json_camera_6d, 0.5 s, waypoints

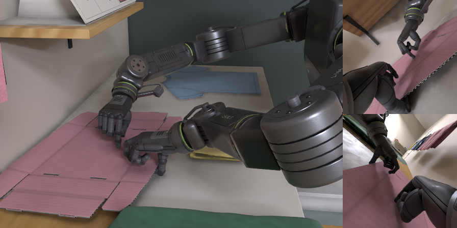R -126 69 937, -8 100 5, -25 3 -97, 0, tips 18 37 68, 15 40 104, 5 37 62, -8 34 56, -19 32 51. L -66 114 851, -38 81 44, 88 46 -8, 27, tips 13 -12 91, 13 -67 92, 5 -37 63, -8 -34 56, -18 -33 50. Base. Camera 429, -1 -93 -37
{"right": {"position": [-0.126, 0.069, 0.937], "rotation": [0.965, 0.089, -0.245, -0.249, 0.032, -0.968], "gripper": 0.000, "thumb": [0.018, 0.037, 0.068], "index": [0.015, 0.040, 0.104], "middle": [0.005, 0.037, 0.062], "ring": [-0.008, 0.034, 0.056], "little": [-0.019, 0.032, 0.051]}, "left": {"position": [-0.066, 0.114, 0.851], "rotation": [0.272, -0.357, 0.893, 0.883, 0.463, -0.084], "gripper": 0.027, "thumb": [0.013, -0.012, 0.091], "index": [0.013, -0.067, 0.092], "middle": [0.005, -0.037, 0.063], "ring": [-0.008, -0.034, 0.056], "little": [-0.018, -0.033, 0.050]}, "base": [0.000, 0.000, 0.000]}

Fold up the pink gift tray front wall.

{"right": {"position": [-0.126, 0.082, 0.942], "rotation": [0.967, 0.087, -0.241, -0.245, 0.033, -0.969], "gripper": 0.000, "thumb": [0.019, 0.038, 0.068], "index": [0.014, 0.043, 0.105], "middle": [0.005, 0.037, 0.062], "ring": [-0.009, 0.034, 0.056], "little": [-0.019, 0.032, 0.051]}, "left": {"position": [-0.067, 0.114, 0.851], "rotation": [0.273, -0.357, 0.894, 0.884, 0.460, -0.086], "gripper": 0.028, "thumb": [0.013, -0.011, 0.091], "index": [0.013, -0.067, 0.092], "middle": [0.005, -0.037, 0.063], "ring": [-0.008, -0.034, 0.056], "little": [-0.018, -0.033, 0.050]}, "base": [0.000, 0.000, 0.000]}
